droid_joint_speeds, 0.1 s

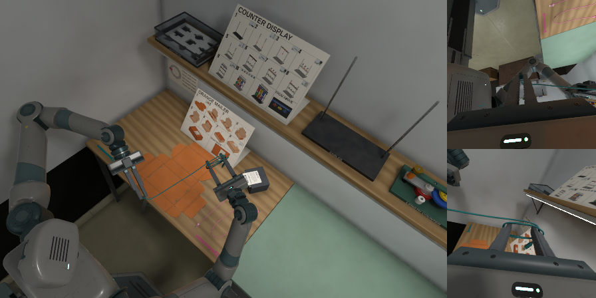R joints 44 14 -8 107 78 -69 138, 690 -37 1279, 40 92 -4, 88 -37 29, 53. L joints 97 60 -85 131 135 -51 -44, 399 82 1228, -21 -79 -57, 97 -26 0, 11. Torso joints 791. Base. Camera 137 -395 2308, 49 29 -82, 64 -76 11

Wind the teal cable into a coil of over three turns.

[0.01, -0.03, 0.03, 0.02, 0.08, 0.05, -0.02, 0.58, -0.08, -0.01, -0.01, -0.01, -0.07, 0.03, -0.02, 1.00, 0.001, 0.000, 0.000, 0.00]
